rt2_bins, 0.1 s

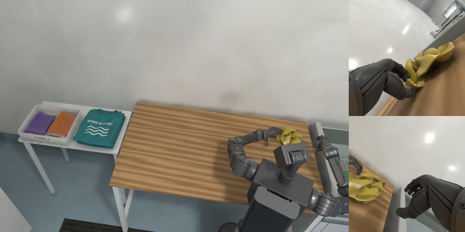R 625 -139 194, 43 12 -90, 86 24 44, 44, tips 12 11 104, 17 68 106, 3 68 105, -10 68 102, -23 70 92. L 721 109 24, 54 -38 -75, -61 43 -67, 25, tips 13 -20 104, 18 -58 105, 3 -58 105, -11 -59 102, -23 -60 92. Base. Camera -897 118 1651, 61 33 -72, 50 -86 3

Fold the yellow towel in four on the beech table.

0 128 128 128 128 128 128 114 128 128 128 128 128 128 128 128 128 128 128 128 128 128 128 128 128 128 128 128 128 200 128 127 128 128 129 128 128 129 128 128 129 128 128 129 128 128 128 128
